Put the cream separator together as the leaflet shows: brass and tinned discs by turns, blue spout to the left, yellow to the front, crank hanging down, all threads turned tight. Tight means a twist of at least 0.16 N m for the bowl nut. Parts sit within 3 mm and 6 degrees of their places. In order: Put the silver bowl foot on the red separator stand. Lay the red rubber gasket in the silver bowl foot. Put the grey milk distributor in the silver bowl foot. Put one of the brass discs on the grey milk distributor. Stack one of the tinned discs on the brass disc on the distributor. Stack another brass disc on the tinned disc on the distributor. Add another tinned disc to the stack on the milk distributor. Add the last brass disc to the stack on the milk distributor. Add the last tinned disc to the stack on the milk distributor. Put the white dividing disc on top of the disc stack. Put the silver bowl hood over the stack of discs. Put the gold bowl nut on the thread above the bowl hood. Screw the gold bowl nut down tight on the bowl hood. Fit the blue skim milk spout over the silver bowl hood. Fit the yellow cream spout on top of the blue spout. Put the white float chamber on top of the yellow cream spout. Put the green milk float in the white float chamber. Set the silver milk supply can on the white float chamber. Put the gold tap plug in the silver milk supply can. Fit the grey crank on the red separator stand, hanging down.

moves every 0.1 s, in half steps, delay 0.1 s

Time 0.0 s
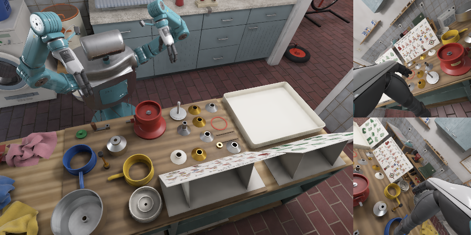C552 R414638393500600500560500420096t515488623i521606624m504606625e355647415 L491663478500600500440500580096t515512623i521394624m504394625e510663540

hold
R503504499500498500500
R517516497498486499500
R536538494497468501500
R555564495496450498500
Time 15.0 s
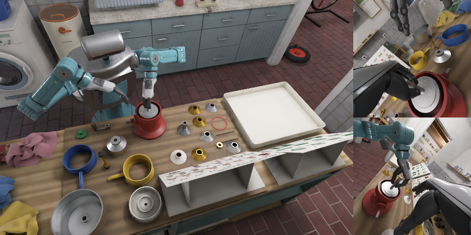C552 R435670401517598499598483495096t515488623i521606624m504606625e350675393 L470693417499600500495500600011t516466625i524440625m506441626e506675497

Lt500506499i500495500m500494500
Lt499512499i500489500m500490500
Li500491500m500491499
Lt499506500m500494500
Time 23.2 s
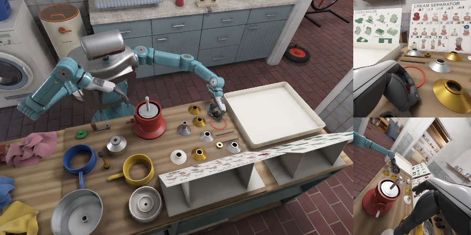C552 R435670401517598499598483495096t515488623i521606624m504606625e350675393 L562741433456577454427500569000t518465606i519447608m506456570e523713530

L496472498
L488468497500502500500
L471458496500504500500
L454446494500506500500m500500499
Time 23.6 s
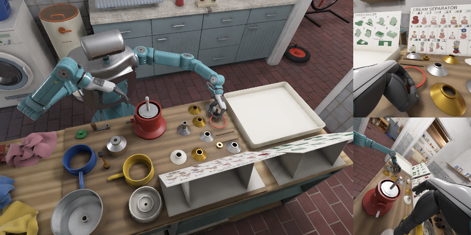C552 R435670401517598499598483495096t515488623i521606624m504606625e350675393 L560736433455577454428499569000t518465606i519447608m506457569e523711530

L438432491498508499500
L425424490500512500500
L421420490500512500500
L418420491500512500500e500464504
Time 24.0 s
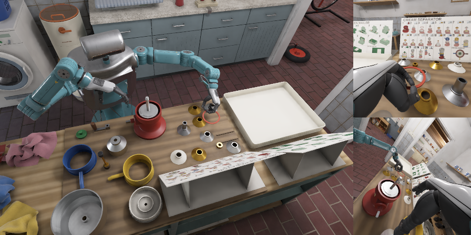C552 R435670401517598499598483495096t515488623i521606624m504606625e350675393 L547721431453577457433500574000t518465606i519447608m507456569e524707533

L416420490500512500500
L416422490499512502500
L415424489499512502500
L414426491500512500500
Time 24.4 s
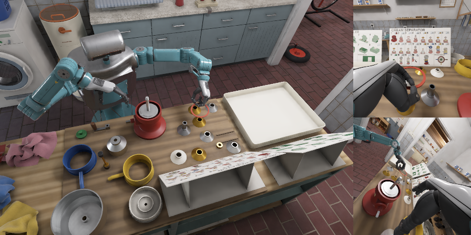C552 R435670401517598499598483495096t515488623i521606624m504606625e350675393 L529705429449577461439500579000t518465606i519447608m507456569e524700533

L411428492502512501500
L408430493502512501500
L406434494500512500500
L404438493500512500500e489458477
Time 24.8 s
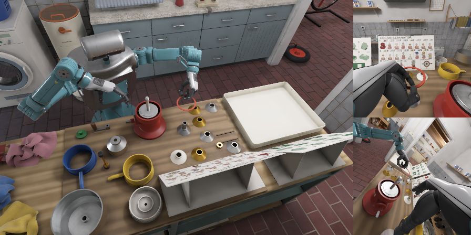C552 R435670401517598499598483495096t515488623i521606624m504606625e351675393 L510690428446577466446500584000t518465606i519447608m507456569e523693528

L401442494499510502500e488460474
L398446497499510502500e486466467
L395458498500510500500e486468469
L393466499500510500500e484468468
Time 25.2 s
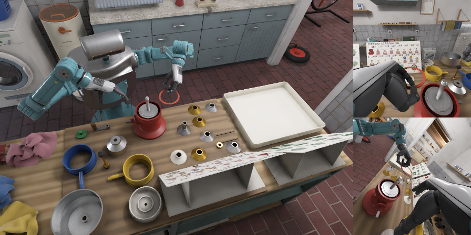C552 R435670401517599499598483495096t515488623i521606624m504606625e350675393 L489678427444577469452500588000t518465606i519447608m507456569e520686522

L394482502e485470475
L404502502
L433526502
L462548502
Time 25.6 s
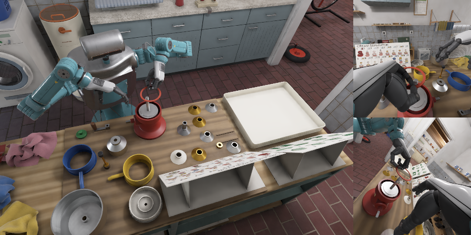C552 R435670401517598499598483495096t515488623i521606624m504606625e350674393 L468676428443577471455500589000t518465606i519447608m507456569e517679517

L486566502
L497576501
L500578500
L500576500
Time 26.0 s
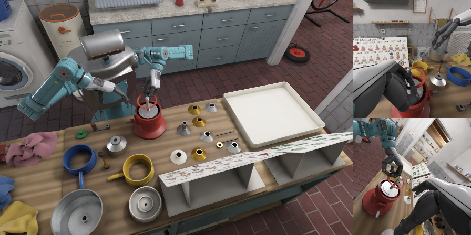C552 R435670401517598499598483495096t515488623i521606624m504606625e350674393 L465690428443577471455500589000t518465606i519447608m507456569e519685518

L500566500e509528513
L500550500e506516511
L500528500
hold
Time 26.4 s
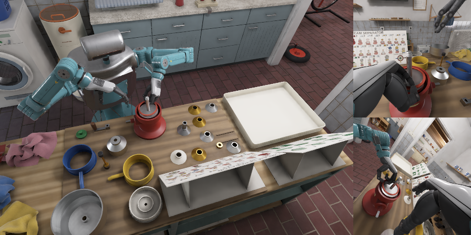C552 R435670401517598499598483495096t515488623i521606624m504606625e350675393 L465701428443577471455500589000t518465606i519447608m507456569e521691520

hold
hold
L502498496502500505500
L503498493502500510500
L503498493502500510500
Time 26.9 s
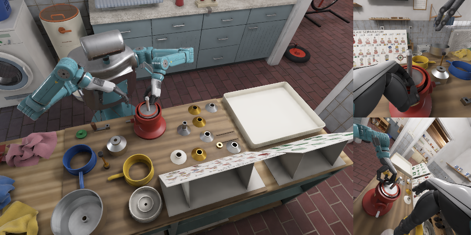C552 R435670401517598499598483495096t515488623i521606624m504606625e350675393 L465702428442576472455499589000t518465606i519447608m507456569e521692520

L503502495501500507500
L502508496500500504500
L501512498
L499508502
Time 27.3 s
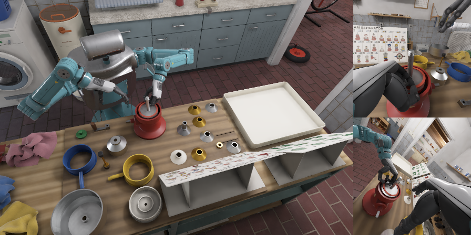C552 R435670401517598499598483495096t515488623i521606624m504606625e350675393 L465703426437573472455495589000t518465606i519447608m507456569e521693520

L497504505
hold
hold
hold
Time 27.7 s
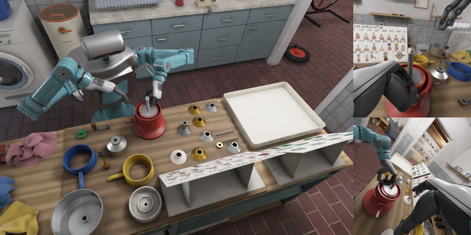C552 R435670401517598499598483495096t515488623i521606624m504606625e350675393 L465704427437573472455496589000t518465606i519447608m507456569e522694521

Lt500499500i500501499
Lt501500500i500501500
Lt500501500i500499500
Lt500502500i500498500
Lt500503500i500497500
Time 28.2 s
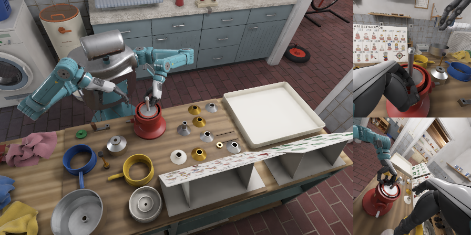C552 R435670401517598499598483495096t515488623i521606624m504606625e350675393 L465704427437573472455495589000t518465606i519447608m507457569e522694521

Lt499507500i498489500m500500502
Lt499507501i498489500
Lt499503500m500500502
Lm500500502
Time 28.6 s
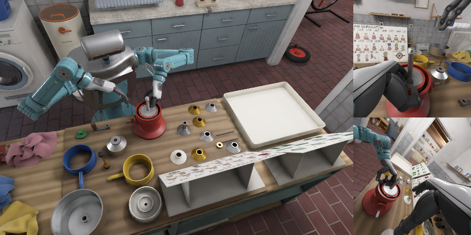C552 R435670401517598499598483495096t515488623i521606624m504606625e350675393 L465704427437573472455495589009t518471606i518438608m507457570e522694521

Li500498500m500500504
hold
hold
L500492500i500498500
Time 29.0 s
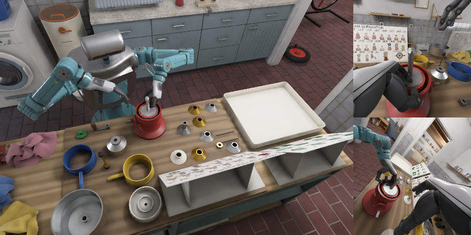C552 R435670401517598499598483495096t515488623i521606624m504606625e350675393 L465704427437573472455496589010t517471606i518436607m507457574e522694521

L502482501
L509476504
L517474506
L522472510
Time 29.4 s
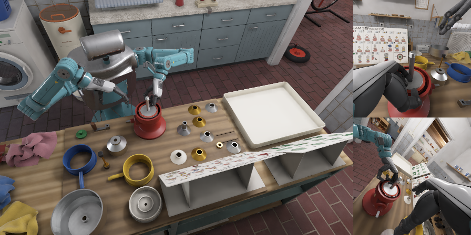C552 R435670401517598499598483495096t515488623i521606624m504606625e350675393 L466700428437573472455495589011t517471606i518434607m507457574e521693521

L522474510i500501500
L513486506
hold
L500500500
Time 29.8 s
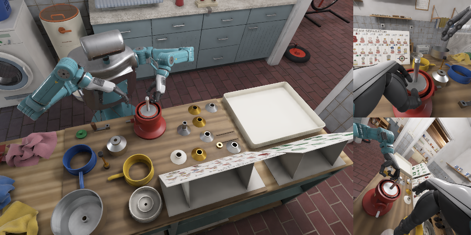C552 R435670401517598499598483495096t515488623i521606624m504606625e350675393 L470696429437573472455495589011t517471606i518434607m507457574e522692523

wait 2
L512484497503500493500
L528470491507500485500
L549468485510500478500
L567476478513500473500
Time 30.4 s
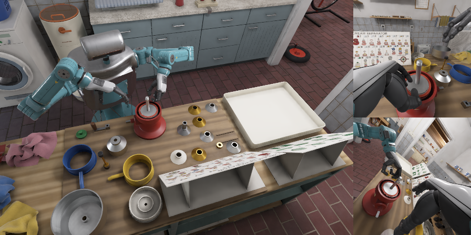C552 R435670401517598499598483495096t515488623i521606624m504606625e350675393 L473693428441576474455496589011t517471606i518435607m507457574e521689521

L581492471514502469500
L588510468514502465500e486478469
L586528467514500465500e487482472
L581536467514500465500
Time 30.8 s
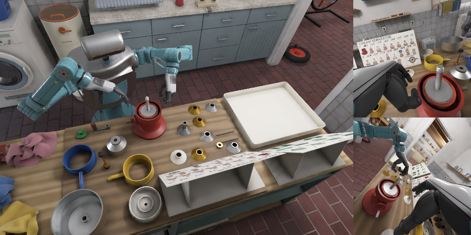C552 R435670401517598499598483495096t515488623i521606624m504606625e350675393 L489692423459589483455497589011t517471606i518435607m507457574e518684515

L578546465514500465500
L575554466514500465500
L566554471513500466500
L556550473512500470500
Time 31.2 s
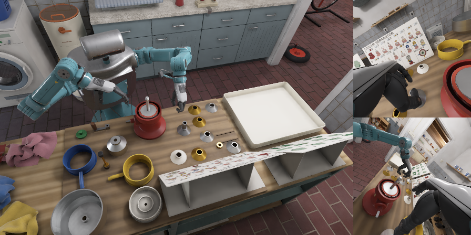C552 R435670401517598499598483495096t515488623i521606624m504606625e350675393 L507701417482598493455498589011t517471606i518435607m507457574e515683508

L542538480508500477500
L530528487506500483500
L516514494
hold
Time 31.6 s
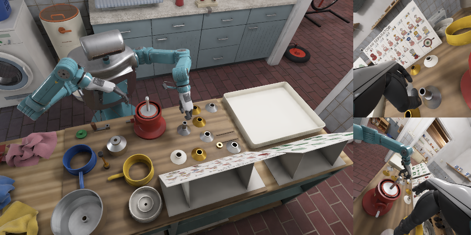C552 R435670401517598499598483495096t515488623i521606624m504606625e350675393 L517710413499600500455499589011t517471606i518435607m507457574e514685503

hold
hold
Lt500501502i500499503
Lt501506508i499491511m499499511
Lt502518517i500476517m498487534
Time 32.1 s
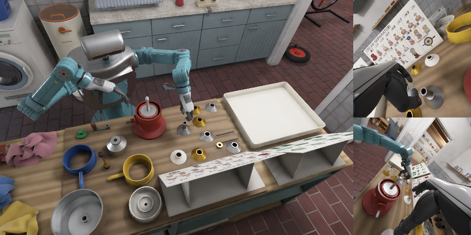C552 R435670401517598499598483495096t515488623i521606624m504606625e350675393 L518710413500600500455500589012t517472607i518434610m507457575e514685503

Lt500531516i503466513m499456547
Lt498531508i506472504m501443536
Lt497523500i506486499m502452515
Li504496499m501475502
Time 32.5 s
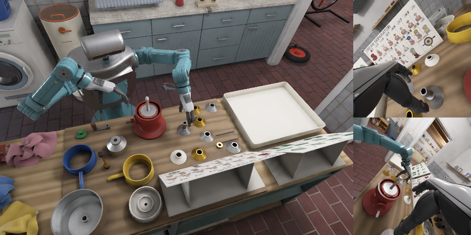C552 R435670401517598499598483495096t515488623i521606624m504606625e350675393 L518710413500600500455500589086t517505625i521397625m506410625e514685503

Lt499505499
Lm500497500
hold
L497498497t500495501i500506501m500506500
L493490492t499489501i500512501m500511500
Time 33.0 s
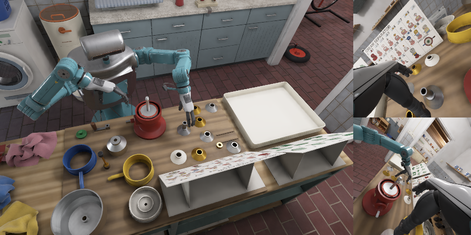C552 R435670401517598499598483495096t515488623i521606624m504606625e350675393 L518710413500600500455500589096t516512623i524395625m506394625e514685503

L492496494t499485501i500513500m500511500
L500516500t500487501i500510500m500512500e503502503
L506532505t500488500i500511500m500512500e508508510
L506532505t500488500i500512500m500512500
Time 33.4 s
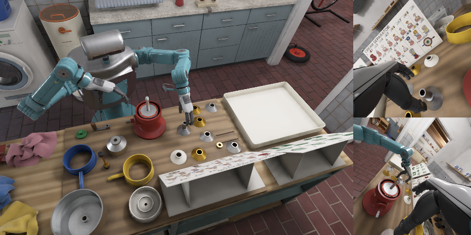C552 R435670401517598499598483495096t515488623i521606624m504606625e350674393 L517712412500600500455500589071t515496625i524411626m506409625e513685503

L503522503t500489500i500511500m500512500
Lt500500499i500500499m500501500
Lt500497500i500501500m500502500
Li500504500m500504500
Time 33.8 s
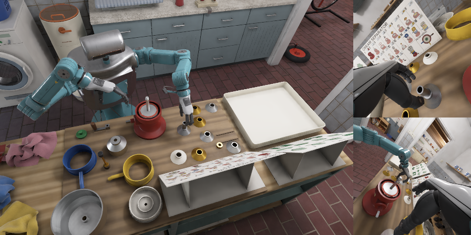C552 R435670401517598499598483495096t515488623i521606624m504606625e350675393 L518715412500600500455500589050t515486625i524421625m506420626e515687504

Lt500496500i500505500
Lt500499500i500501500m500501500
Lt500496500i500501500m500502500
Lt500500499m500501500
Lt500497500i500502500m500503500
Lt500499500i500501500m500501500
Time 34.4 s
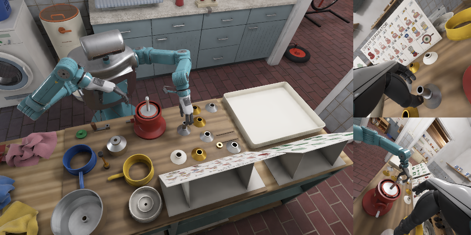C552 R435670401517598499598483495096t515488623i521606624m504606625e350675393 L518715412500600500455500589043t515483624i524425625m506424626e515686504

hold
hold
L503514499
L503530499
L503538499
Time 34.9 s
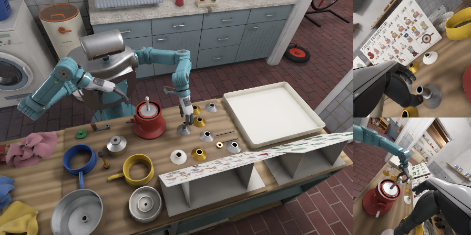C552 R435670401517598499598483495096t515488623i521606624m504606625e350674393 L518717412500600500455500589041t515482624i524425625m506425626e515687504

L501536498
L501528498
L500522500
L500512500
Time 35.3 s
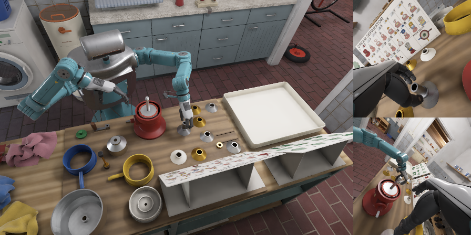C552 R435670401517598499598483495096t515488623i521606624m504606625e350675393 L518724412500600500455500589041t515482624i524425625m506425626e516691505

hold
L500502500
Lt500498500i500503500m500503500
Lt500495500i500505500m500505500
Li500505500m500505500
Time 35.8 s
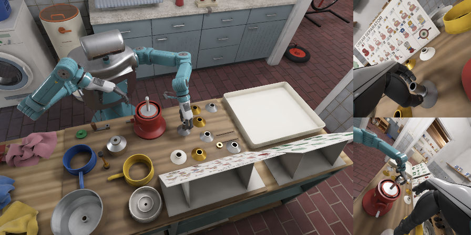C552 R435670401517598499598483495096t515488623i521606624m504606625e350675393 L518725412500600500455500589040t515481624i524426625m506426626e516691505

Lt500496500i500505500m500505500
Lt500496500i500505500m500505500
Lt500496500i500505500m500505500
Lt500496500i500505500m501506500
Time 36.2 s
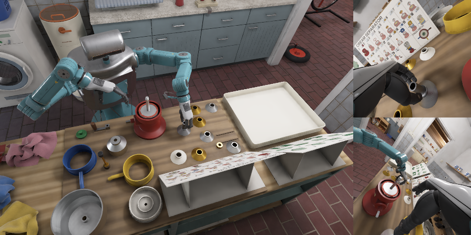C552 R435670401517598499598483495096t515488623i521606624m504606625e350675393 L518725412500600500455500589029t515476624i524433625m506433626e516691505

Lt500496500i500505500m501506500
Lt500495500i500505500m500506500
Lt500498500i500505500m500503500
Lt500496498i500502499m500502498
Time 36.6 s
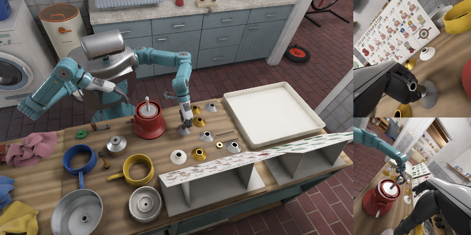C552 R435670401517598499598483495096t515488623i521606624m504606625e350675393 L518725412500600500455500589019t515472625i524438626m507439626e516691505

Lt500490497i499503498m500504497
Lt501485496i499505498m499506497
Lt501487497
Li499506498
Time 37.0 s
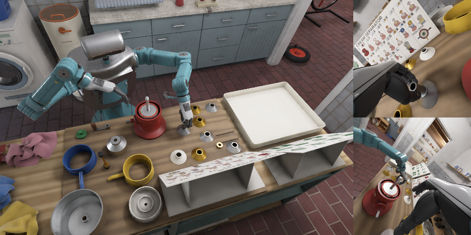C552 R435670401517598499598483495096t515488623i521606624m504606625e350675393 L518725412500600500455500589017t515471624i524438625m506439625e516692505

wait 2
L498478499
L497454501
L489428499
L483412499500502500500e482456487
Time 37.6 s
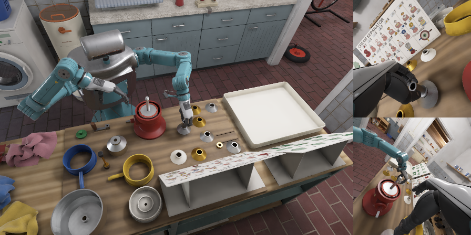C552 R435670401517598499598483495096t515488623i521606624m504606625e350675393 L518721412500600500455500589016t515471624i524439625m506440625e516690505

L475402497500512500500e477448487
L468398498500522500500
L463400503500528500500
L459402503500528500500
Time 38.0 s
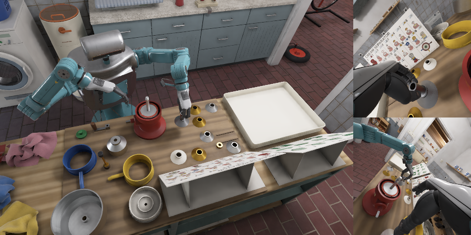C552 R435670401517598499598483495096t515488623i521606624m504606625e350675393 L513701412500600500462500593016t515471624i524439625m506440625e511680502

L456402504500528500500
L452404504501528498500
L446408508501528498500
L440412510500528500500
